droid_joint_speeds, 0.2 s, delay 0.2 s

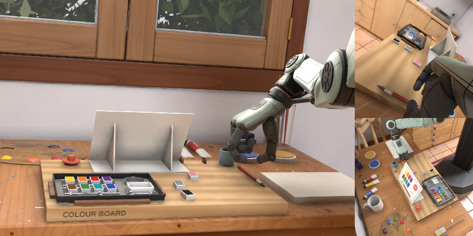R joints 37 42 51 36 -103 -96, 615 -256 61, -6 3 -100, 41 91 1, 14, tips 22 32 129, 24 76 131, 8 53 89, -14 49 79. Torso joints 648. Base. Camera -205 642 397, 76 -62 -20, -61 -79 9

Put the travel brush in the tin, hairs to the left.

[0.00, 0.00, -0.14, -0.02, 0.11, -0.08, 0.93, 0.000, 0.000, -0.001, 0.000, 0.001, -0.005, 0.000, 0.000, 0.000, 0.000, 0.000, 0.000, 0.000, 0.000, 0.000, 0.00]
